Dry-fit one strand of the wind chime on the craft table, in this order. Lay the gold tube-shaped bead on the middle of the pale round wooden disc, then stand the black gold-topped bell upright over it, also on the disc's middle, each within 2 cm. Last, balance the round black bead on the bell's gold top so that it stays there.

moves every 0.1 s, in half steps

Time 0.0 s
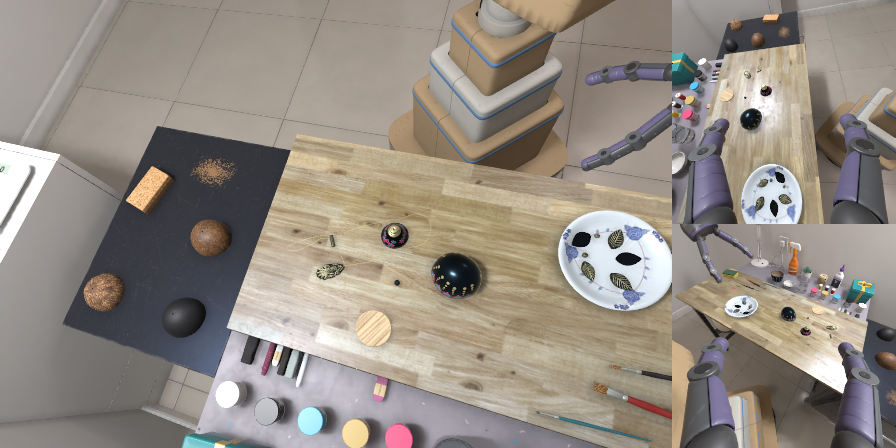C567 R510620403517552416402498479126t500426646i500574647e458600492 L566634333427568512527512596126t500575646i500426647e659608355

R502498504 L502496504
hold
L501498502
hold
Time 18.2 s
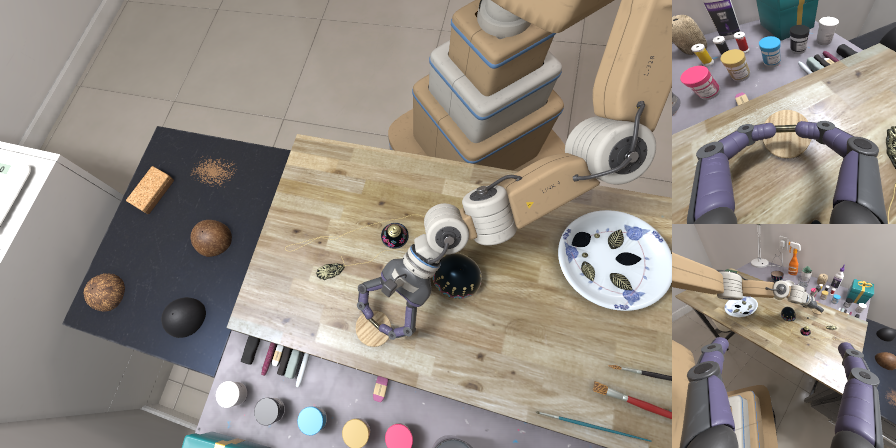C567 R510620403517552416402498478126t500426646i500574647e459600492 L483701275443559442429500570020t500520630i500484630e579655333

L492510497t500498499
L492514497i500503499
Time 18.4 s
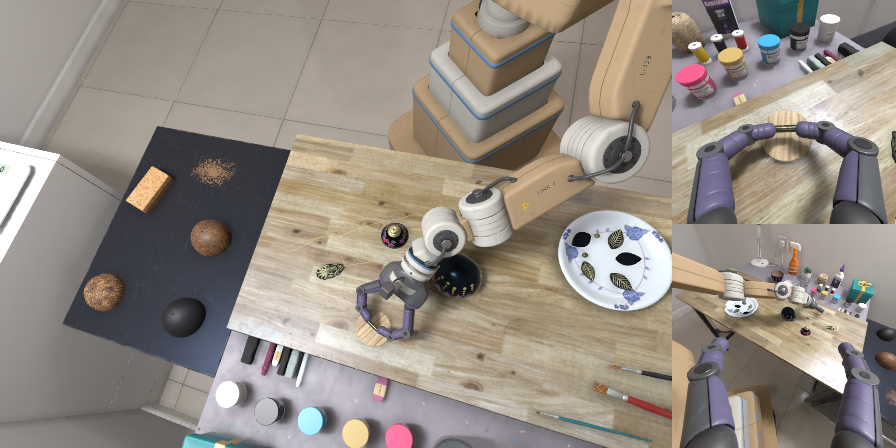C567 R510620403517552416402498478126t500426646i500574647e459600492 L482703274443559442429500570020t500520630i500484630e577655334

L496514500
L498512501
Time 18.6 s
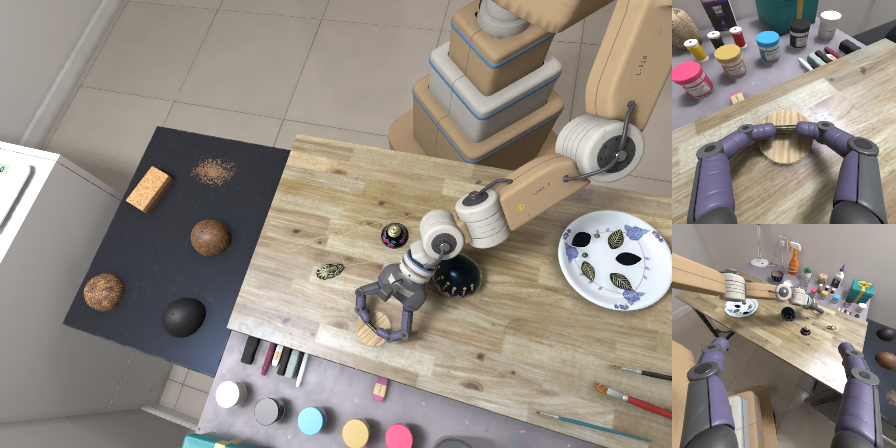C567 R510620403517552416402498479126t500426646i500574647e459600492 L481705274443559443429500570020t500520630i500484631e576656335

L501508502i500502499
L502506504t500499499
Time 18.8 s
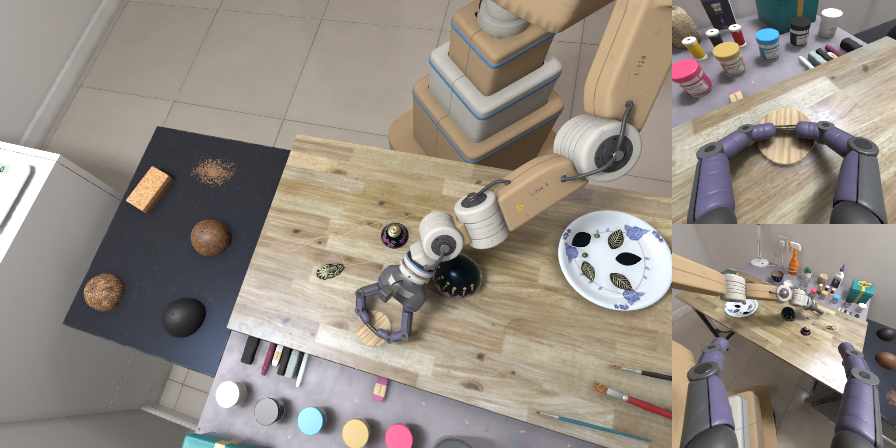C567 R510620403517552416402498478126t500426646i500574647e459600492 L481706274443559442429500570020t500520630i500484631e575656335

L502504504
hold
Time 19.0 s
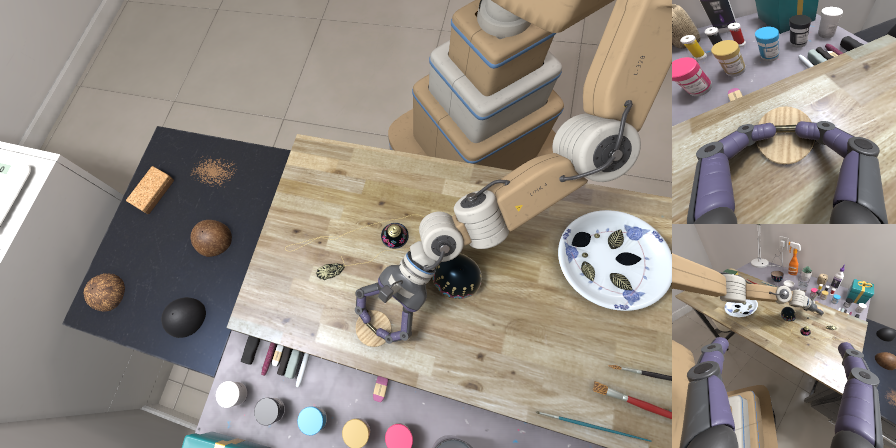C567 R510620403517552416402498478126t500426646i500574647e459600492 L481707274443559442429500570020t500520630i500484630e575656335

hold
L502496504t500499500i500501500
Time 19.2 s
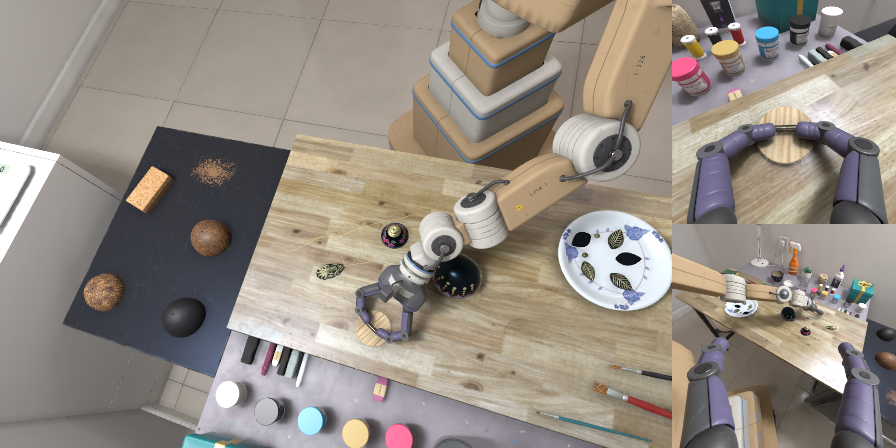C567 R510620403517552416402498478126t500426646i500574647e459600492 L481707274443559442429500570020t500520630i500484630e575656335

L502494504t500500501i500500501
L501492502t500502500i500498500
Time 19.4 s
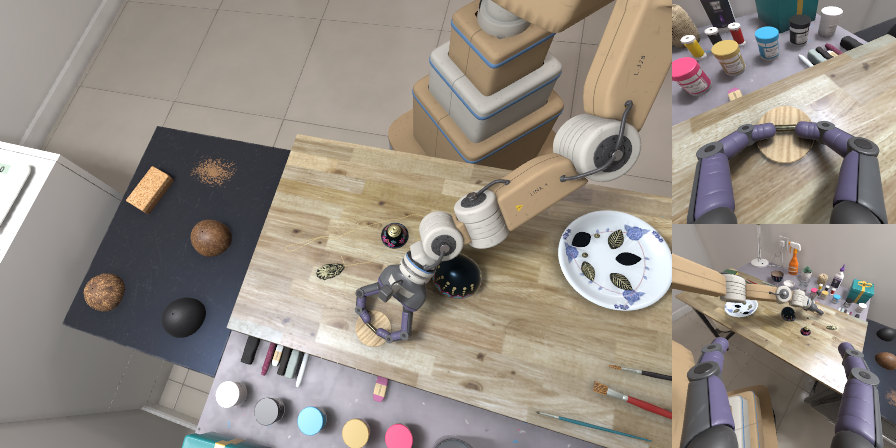C567 R510620403517552416402498478126t500426646i500574647e459600492 L481707274443559443429500570020t500520630i500484631e575656335

L501488502t500505500i500495500
L502480504t500511501i500488500
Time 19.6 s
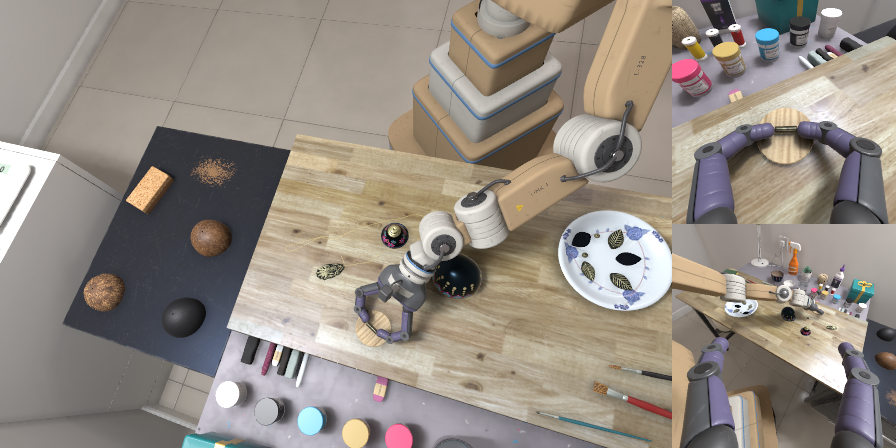C567 R510620403517552416402498478126t500426646i500574647e459600492 L481706274443559442429500570027t500524630i500481631e575656335

L503470507t500513505i500478511
L505454515500502500500t500515512i500479514
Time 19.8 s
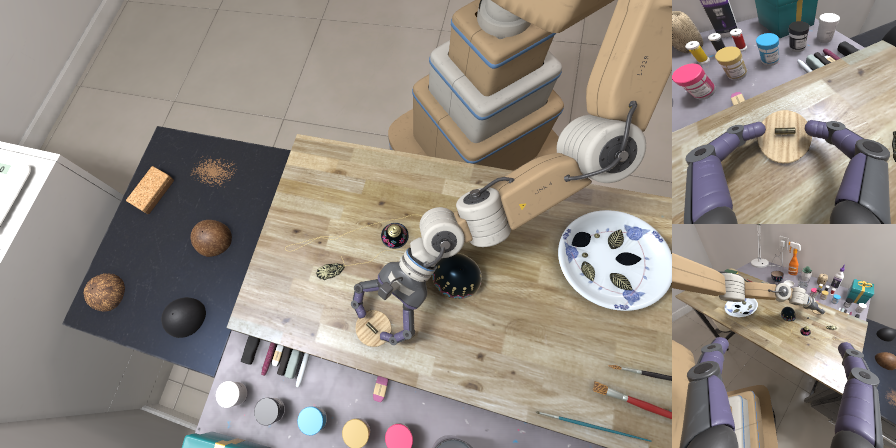C567 R510620403517552416402498478126t500426646i500574647e459600492 L481702275443559443429500571049t500533634i500467637e576656335

L510442528500504500500t500513512
L518442556502508499500t500508508i500494505e537510499
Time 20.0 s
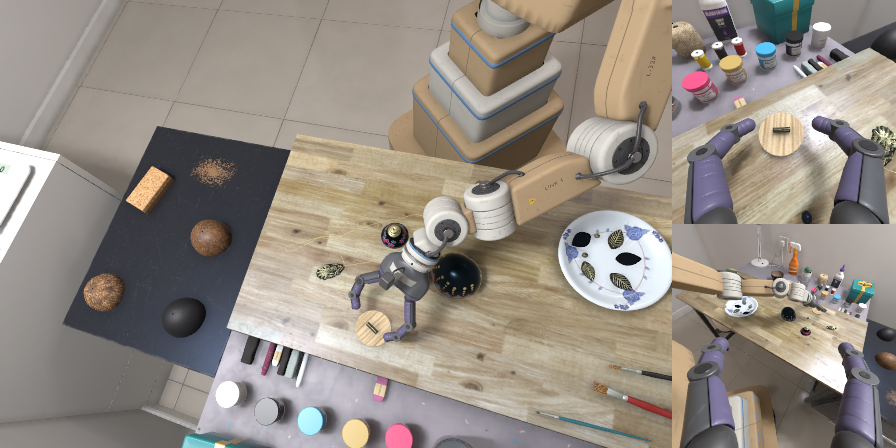C567 R510620403517552416402498478126t500426646i500574647e459600492 L483696278442559444431500572067t500542643i500458644e580656333

L526448578502510499500e543526514
L530460594500512500500t500501501e545538528
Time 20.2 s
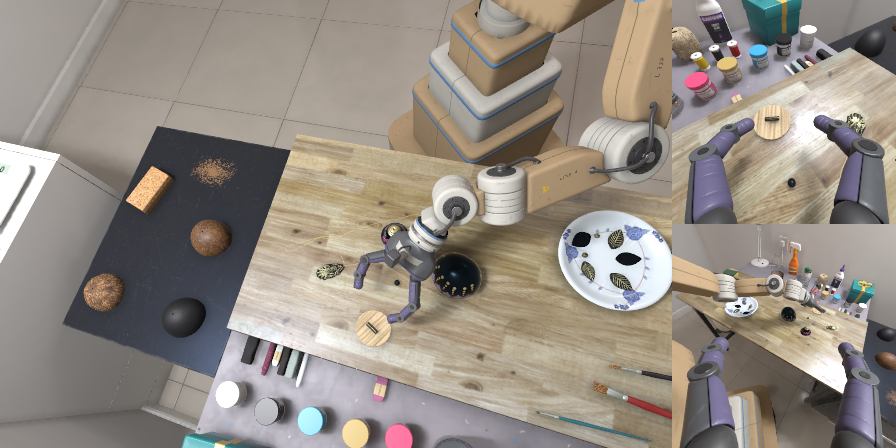C567 R510620403517552416402498478126t500426646i500574647e459600492 L486691288440559447434500575070t500543645i500457645e585658335

L533476599500514500500
L533490601502512499500e539534533
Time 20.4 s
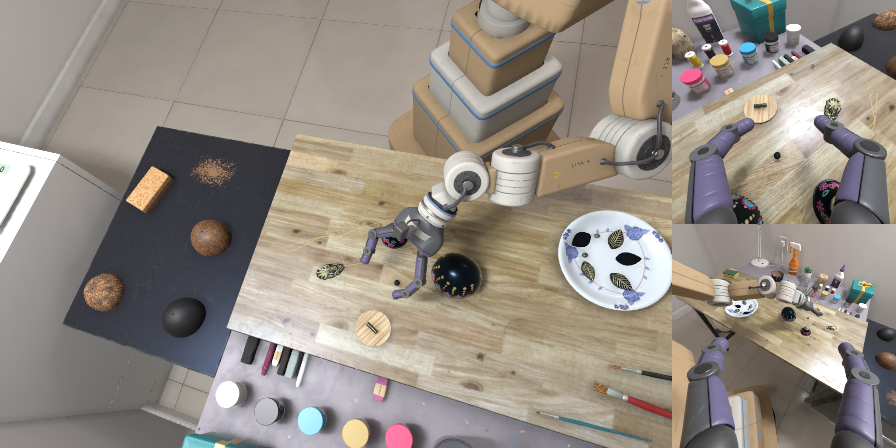C567 R510620403517552416402498478126t500426646i500574647e459600492 L489689299437559450438500578070t500544645i500457645e591662338

L533498601502512499500e537536540
L529504590500512500500
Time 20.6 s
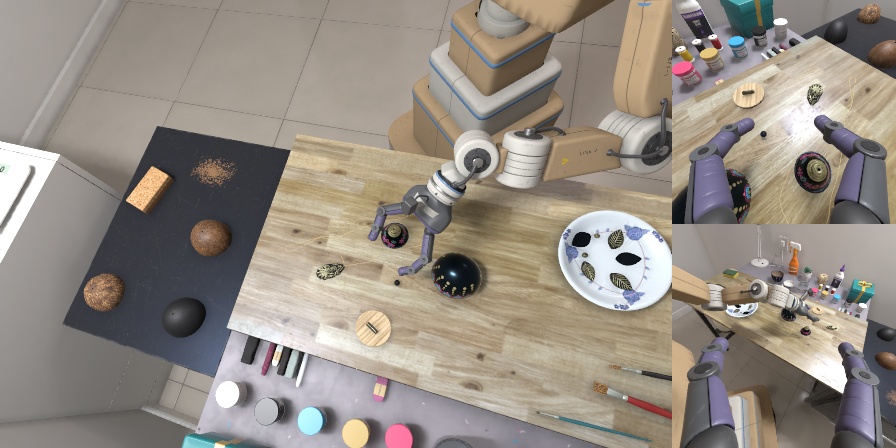C567 R510620403517552416402498478126t500426646i500574647e459600492 L493689309435560453441500581070t500544644i500457645e595666342

L523508577499510498500
L516510556
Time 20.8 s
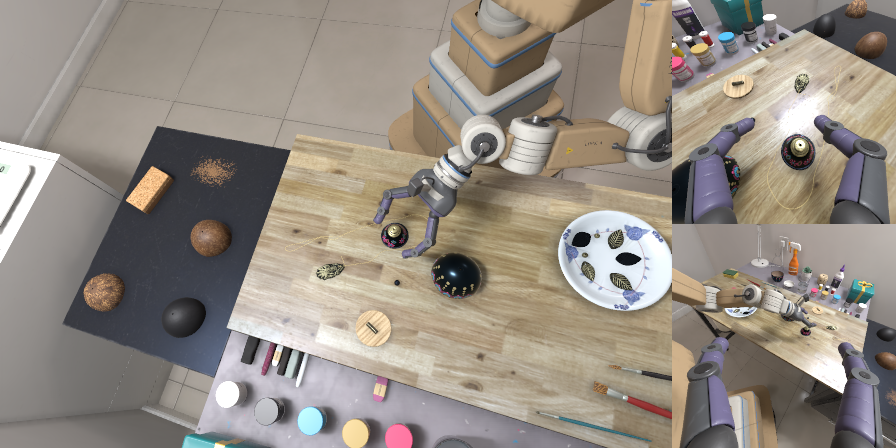C567 R510620403517552416402498478126t500426646i500574647e459600492 L495691317434560455444501583070t500544644i500457645e599667344

L512510538502502499500
L508508527
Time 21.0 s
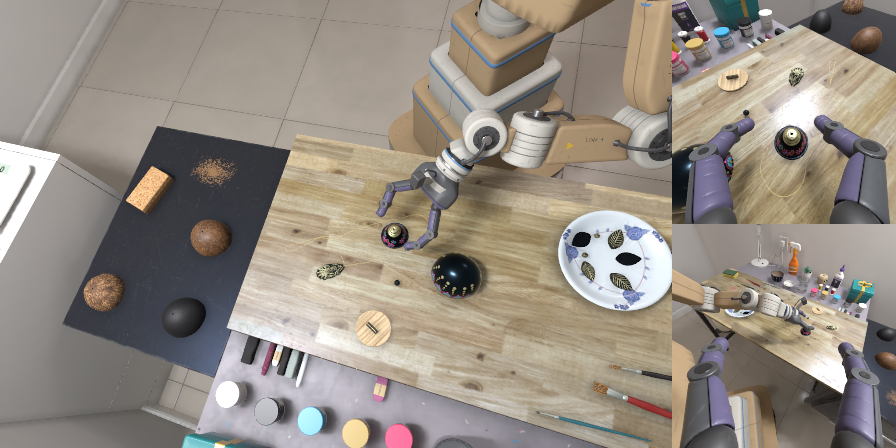C567 R510620403517552416402498478126t500426646i500574647e459600492 L496692320434561455444500583070t500544644i500457645e601668345

L505506517500502500500
L503504512
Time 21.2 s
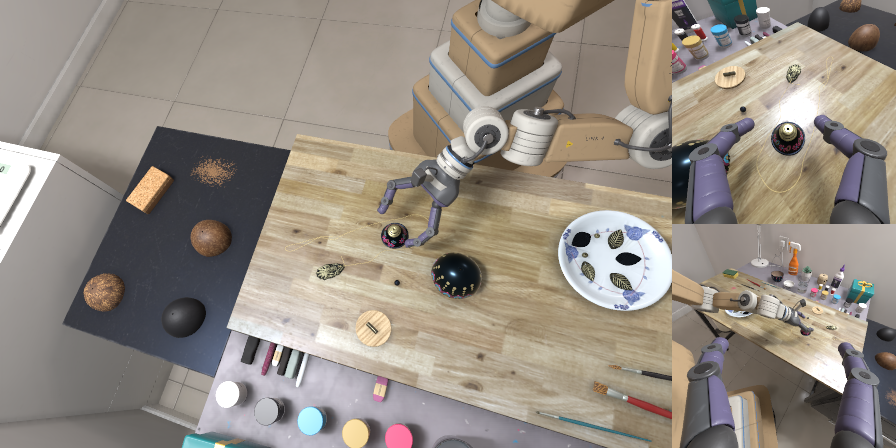C567 R510620403517552416402498478126t500426646i500574647e459600492 L497693322434561456445500583070t500544644i500457645e602668345

hold
L502498504
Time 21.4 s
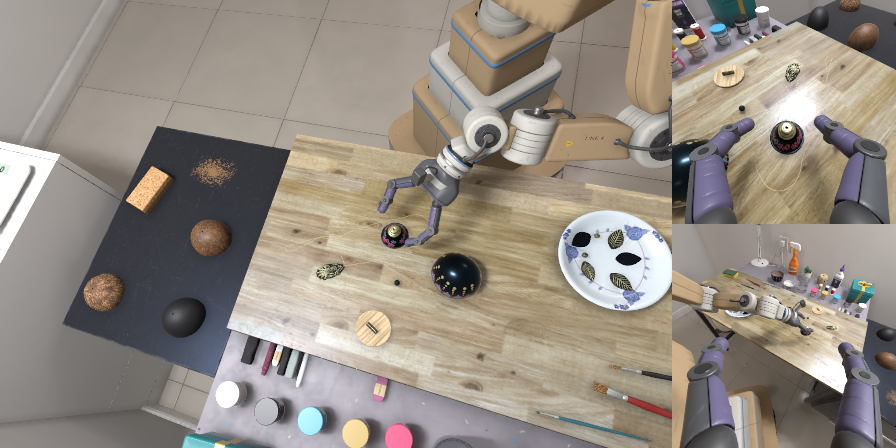C567 R510620403517552416402498478126t500426646i500574647e459600492 L496693322434561456445500583070t500544644i500457645e602668345

L502498504
hold
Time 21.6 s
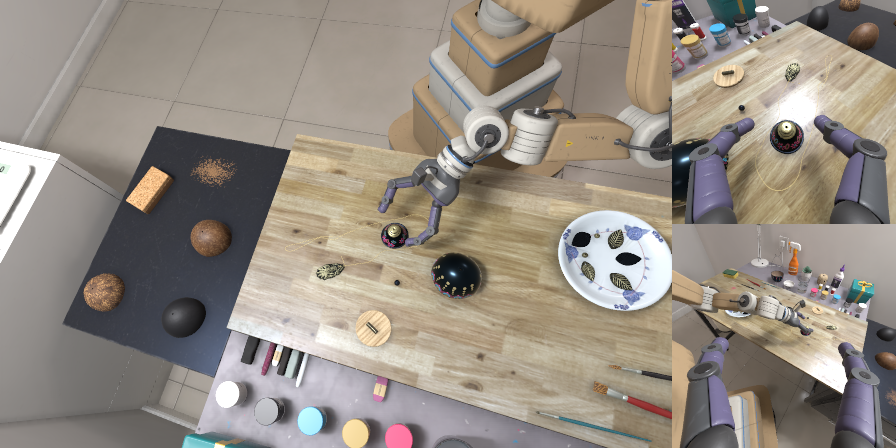C567 R510620403517552416402498478126t500426646i500574647e459600492 L497693322434561456445500583070t500544644i500457645e603667345

hold
L501508502
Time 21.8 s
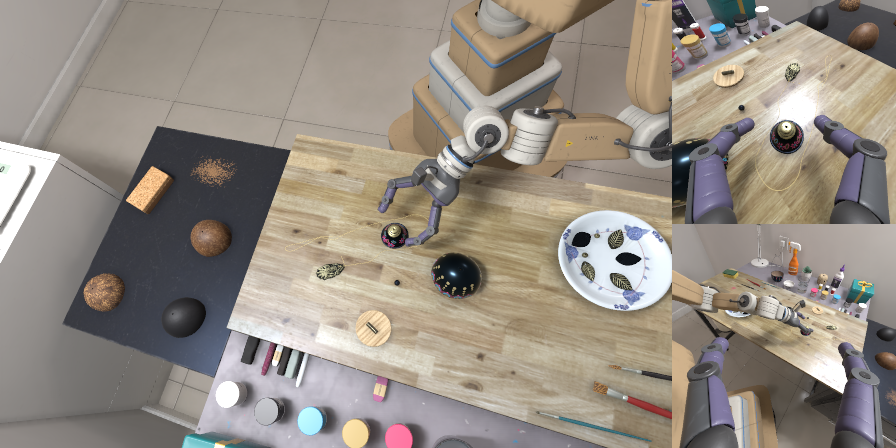C567 R510620403517552416402498478126t500426646i500574647e459600492 L497694322434561456445500583070t500544644i500457645e603667345

L501520502
L501526502
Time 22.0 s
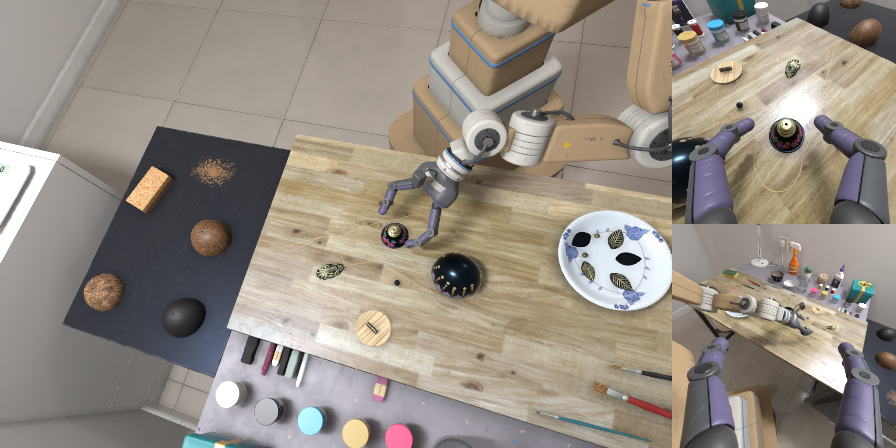C567 R510620403517552416402498478126t500426646i500574647e459600492 L497697322434561456445500583070t500544644i500457645e603667345

L501524502e498498496
L501518502
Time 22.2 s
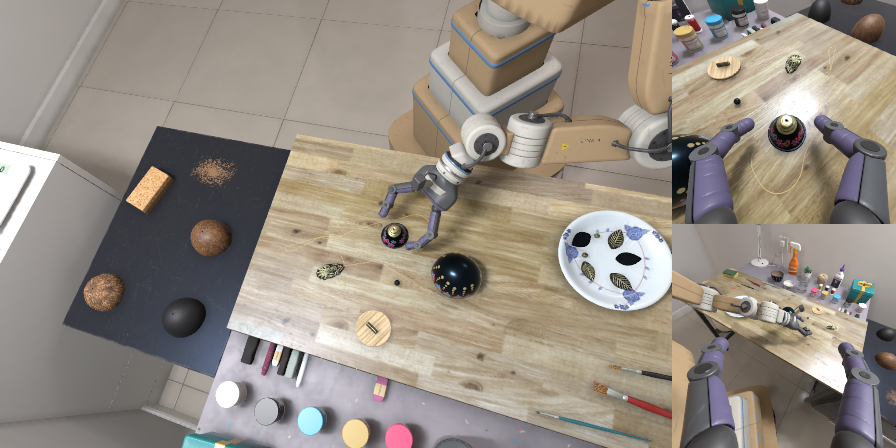C567 R510620403517552416402498478126t500426646i500574647e459600492 L497700322434561456445500583070t500544644i500457645e603667344

L501512502
hold
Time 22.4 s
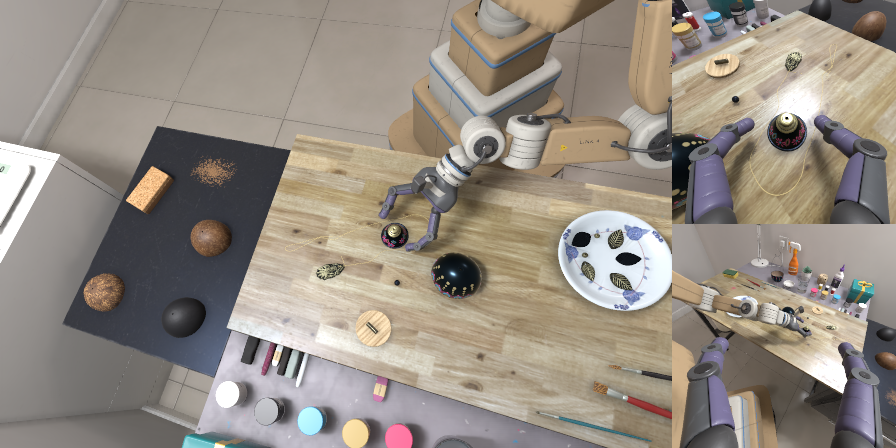C567 R510620403517552416402498478126t500426646i500574647e459600492 L497701322434561456445500583070t500544644i500457645e603667344

hold
hold
Lt500494501i500509501
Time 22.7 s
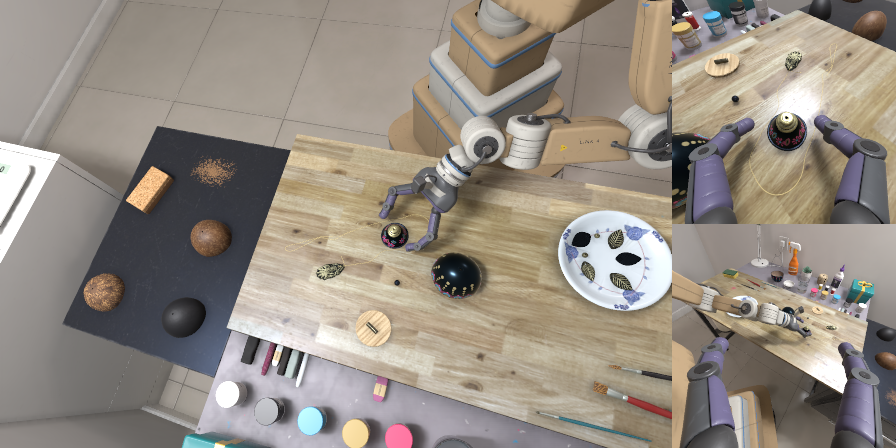C567 R510620403517552416402498478126t500426646i500574647e459600492 L497701322434561456445500583070t500543645i500457645e603667344

Lt500497503i500506503
Lt500497503i500506503
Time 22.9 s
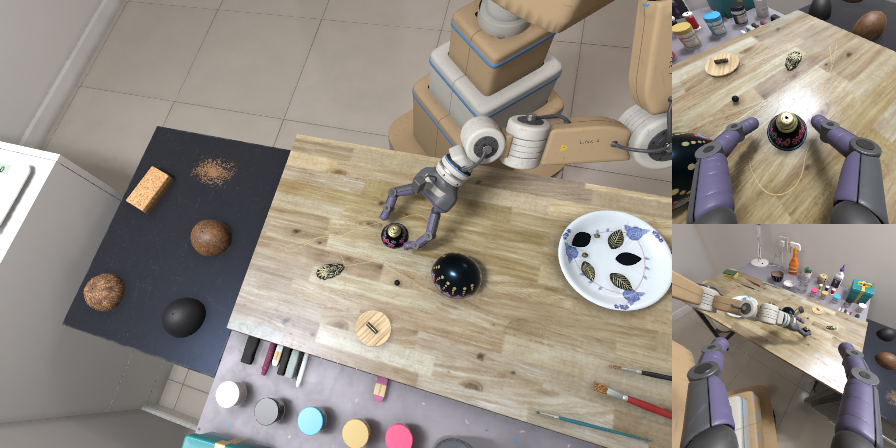C567 R510620403517552416402498478126t500426646i500574647e459600492 L497701322434561456445500583061t500540646i500462647e603667344

Lt500497502i500506502
Lt500494501i500508501
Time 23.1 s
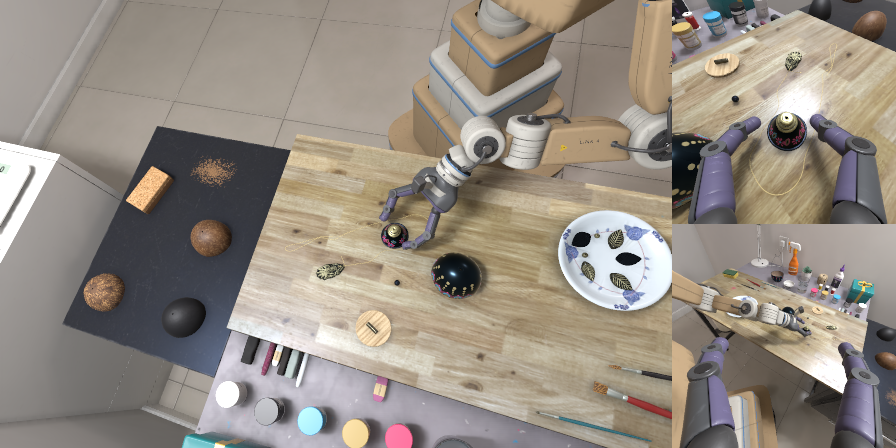C567 R510620403517552416402498478126t500426646i500574647e459600492 L497701322434561456445500583056t500538648i500466648e603667344

Lt500493501i500509501
Lt500493501i500509501
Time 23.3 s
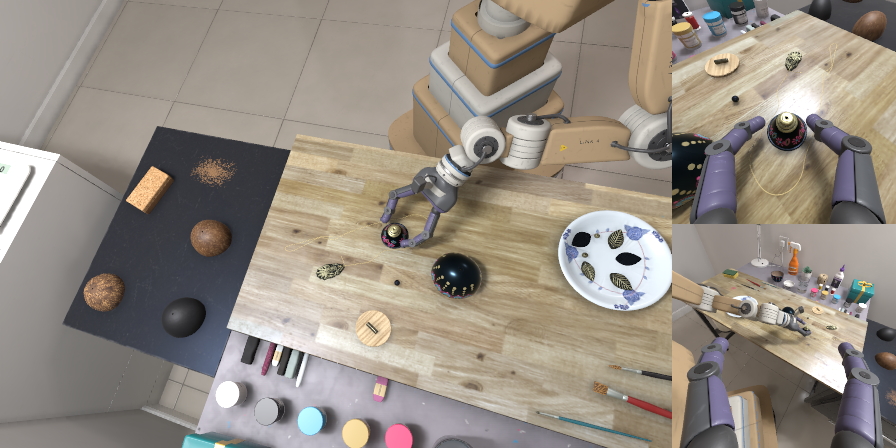C567 R510620403517552416402498478126t500426646i500574647e459600492 L497701322434561456445500583046t500534648i500471649e603667344

Lt500493500i500510500
Lt500492500i500511499
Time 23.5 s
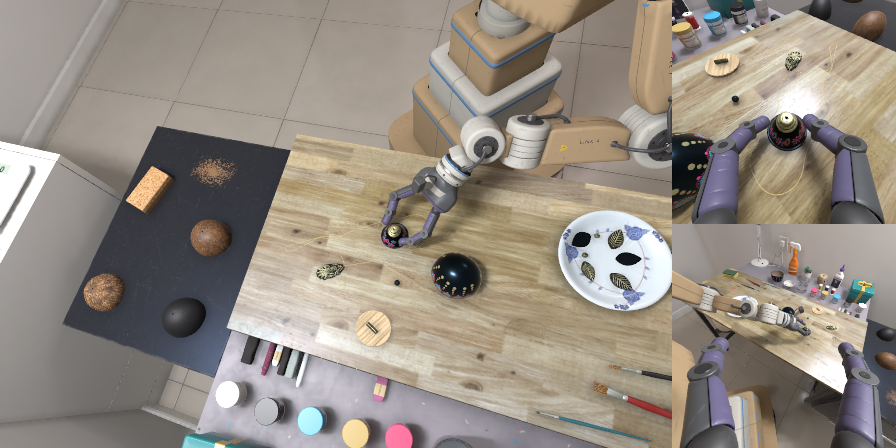C567 R510620403517552416402498478126t500426646i500574647e459600492 L497701322434561456445500583036t500529648i500477649e603667344

Lt500492500i500511499
Lt500493499i500511498
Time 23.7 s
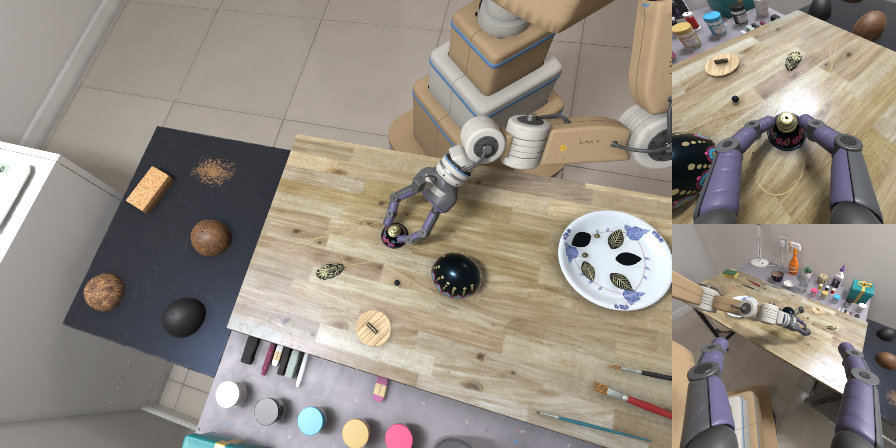C567 R510620403517552416402498478126t500426646i500574647e459600492 L497701322434561456445500583025t500524648i500483648e603667344

Lt500492499i500510498
Lt500492499i500512497
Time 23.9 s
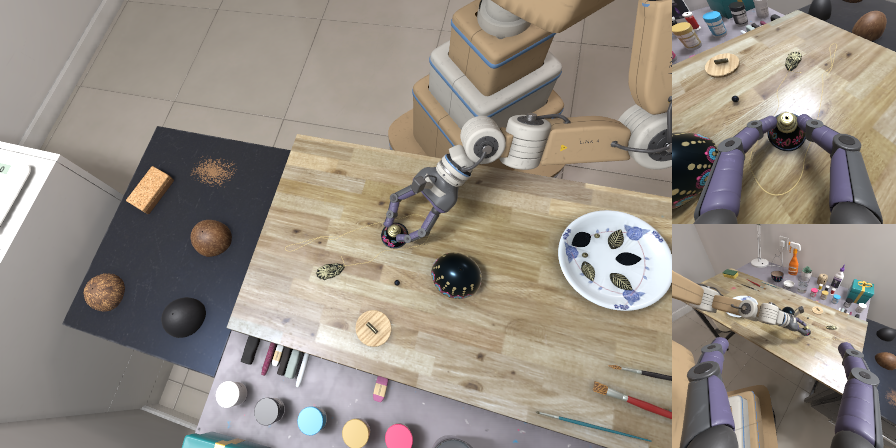C567 R510620403517552416402498478126t500426646i500574647e459600492 L497701322434561456445500583022t500523648i500484648e603667344

L501486502i500512497
L500476500
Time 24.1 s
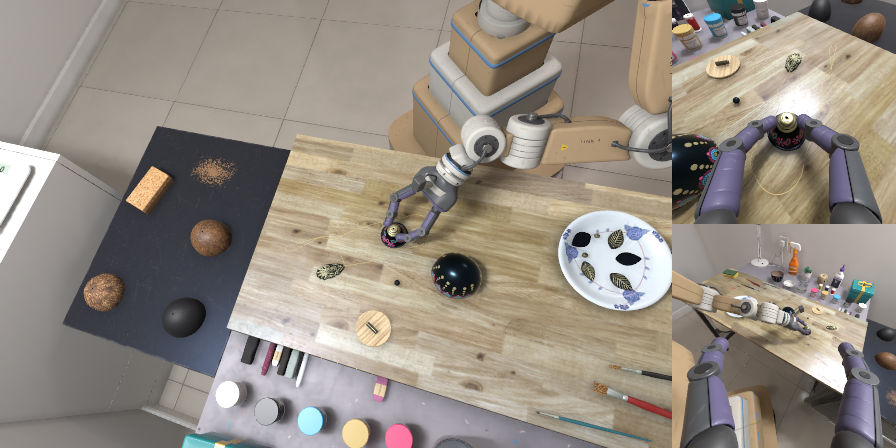C567 R510620403517552416402498478126t500426646i500574647e459600492 L496699322434561456445500583021t500523649i500485649e603667344

L496464491500498500500
L492454477500496500500t500492498
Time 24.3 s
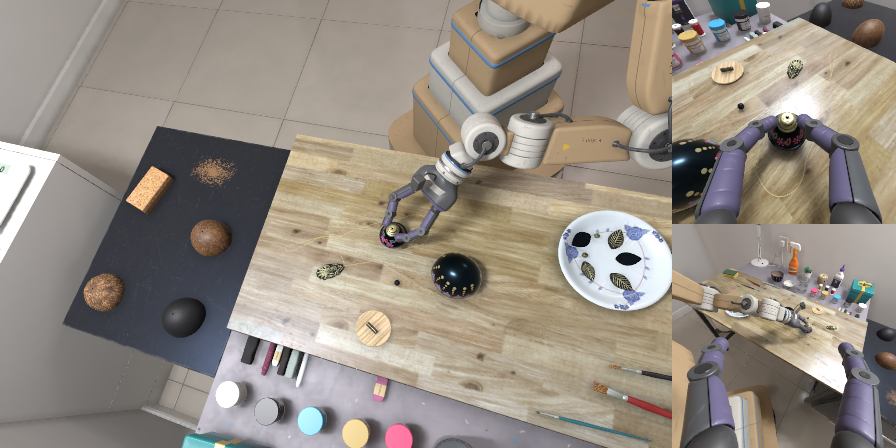C567 R510620403517552416402498478126t500426646i500574647e459600492 L496695320434561455444500583021t500523649i500485649e602667344

L485454452500494500500e465498496
L479458426500490500500
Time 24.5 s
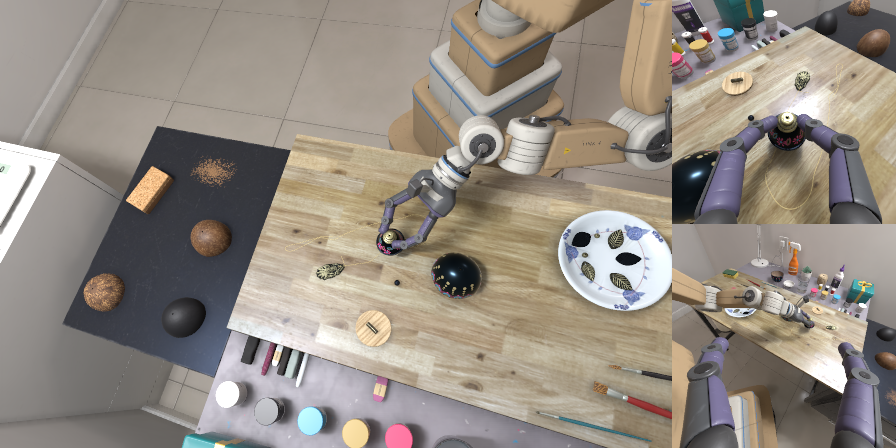C567 R510620403517552416402498478126t500426646i500574647e459600492 L494691313435560453442500581021t500523649i500485649e599667344

L474466411500488500500
L474480406500486500500
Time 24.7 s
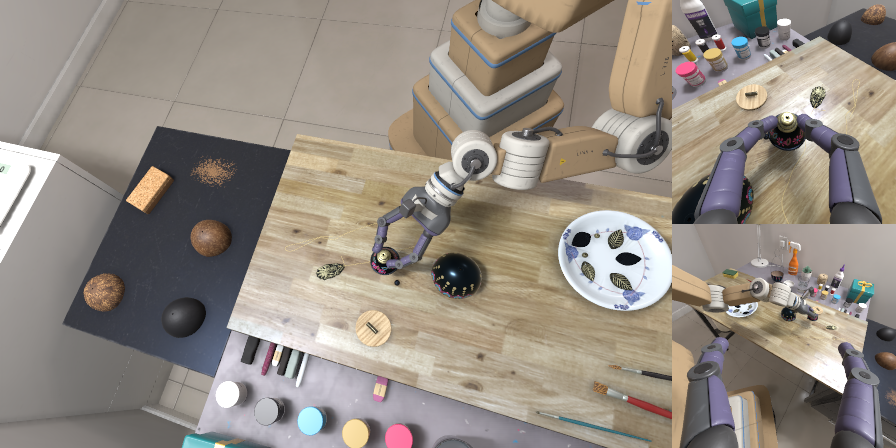C567 R510620403517552416402498479126t500426646i500574647e459600492 L491688303438561451438500578021t500523649i500485649e593666343

L474490406500486500500
L474496405498488501500e450470472
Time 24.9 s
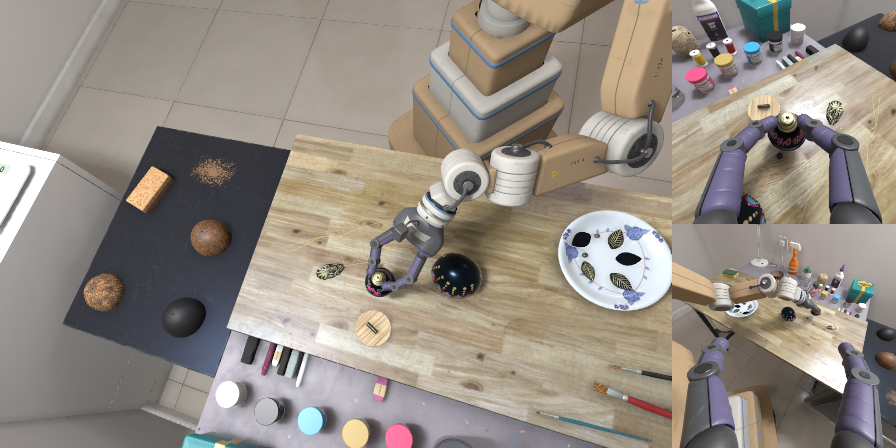C567 R510620403517552416402498479126t500426646i500574647e459600492 L488688292440561448434500575021t500523649i500485649e588664341

L476502415498490501500e456470474
L483506431498490501500e462476482
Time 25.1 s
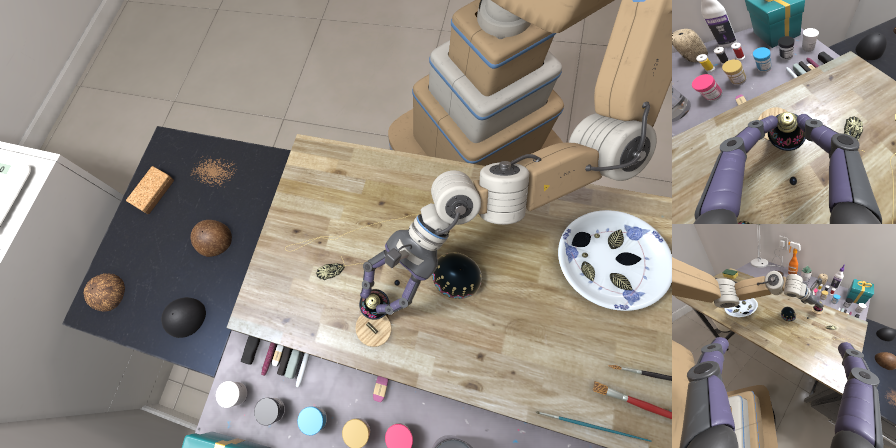C567 R510620403517552416402498479126t500426646i500574647e459600492 L485689283442561445431500572021t500523649i500485649e583661338

L489506455
L493506470498496501500
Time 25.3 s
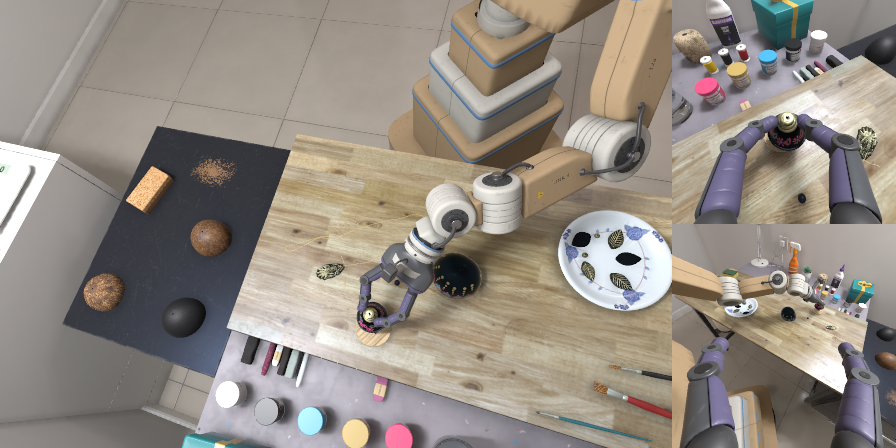C567 R510620403517552416402498478126t500426646i500574647e459600492 L484690278443561444430500571021t500523649i500485649e580659337

L496506480
L497502488
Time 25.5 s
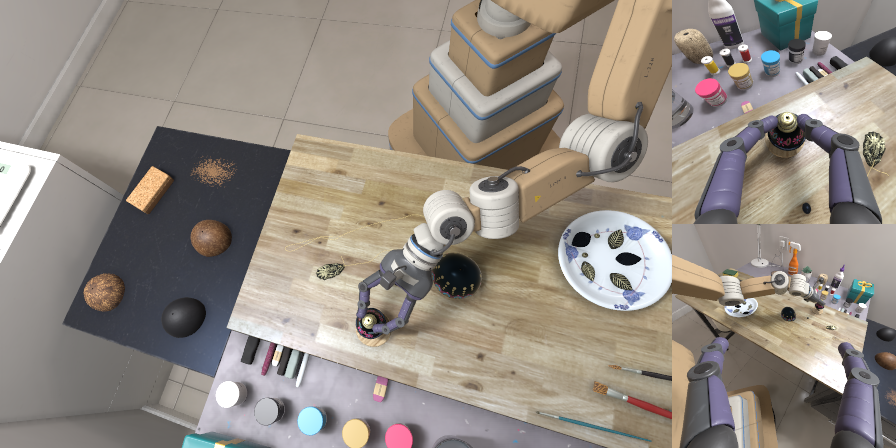C567 R510620403517552416402498478126t500426646i500574647e459600492 L483691276444561444429500571021t500523649i500485649e579658336

L499502494
L501500497
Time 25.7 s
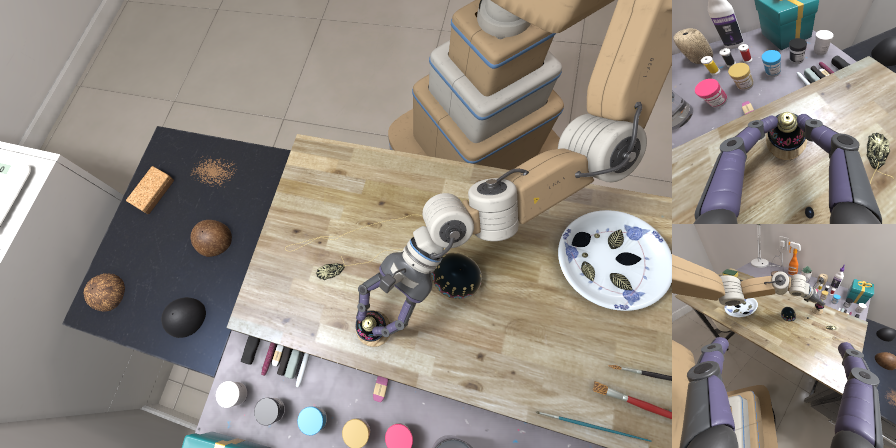C567 R510620403517552416402498478126t500426646i500574647e459600492 L483692275444561444429500571021t500523649i500485649e578658336

hold
hold
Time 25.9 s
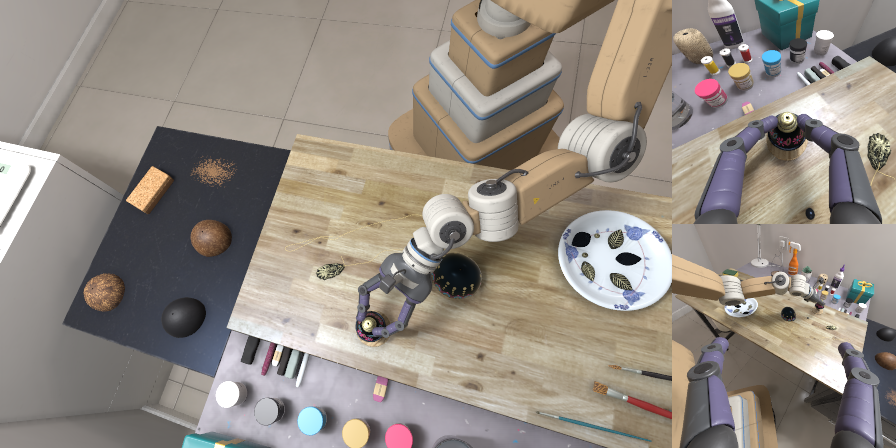C567 R510620403517552416402498478126t500426646i500574647e459600492 L483692275444560444429500571021t500523649i500485649e578658336

L503504503
L505516502
